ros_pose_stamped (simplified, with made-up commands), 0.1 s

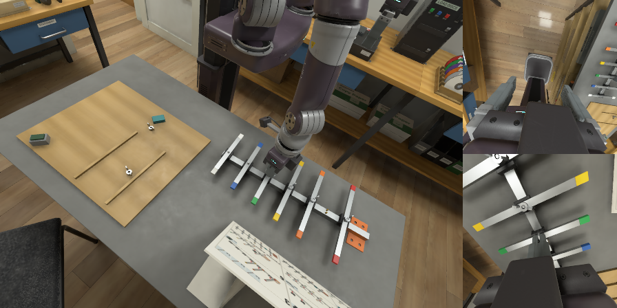R 317 -418 60, 0 0 -100, -17 -99 0, 2. L 350 25 321, 0 0 -100, 0 -100 0, 94. Base. Camera 323 -799 593, -20 54 -81, 82 55 16
right_pose: {position: {x: 0.3170, y: -0.4180, z: 0.0605}, orientation: {x: 0.997, y: -0.083, z: -0.001, w: 0.000}}
right_gripper: {position: 0.0024}
left_pose: {position: {x: 0.3500, y: 0.0249, z: 0.3213}, orientation: {x: -1.000, y: 0.000, z: 0.000, w: 0.001}}
left_gripper: {position: 0.0940}
base: {forward: 0.0000, left: 0.0000, turn_left: 0.000}

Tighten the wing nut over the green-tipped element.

right_pose: {position: {x: 0.3177, y: -0.4178, z: 0.0614}, orientation: {x: 0.950, y: -0.311, z: 0.005, w: 0.000}}
right_gripper: {position: 0.0004}
left_pose: {position: {x: 0.3498, y: 0.0252, z: 0.3213}, orientation: {x: -1.000, y: 0.000, z: -0.001, w: 0.001}}
base: {forward: 0.0001, left: 0.0000, turn_left: 0.000}
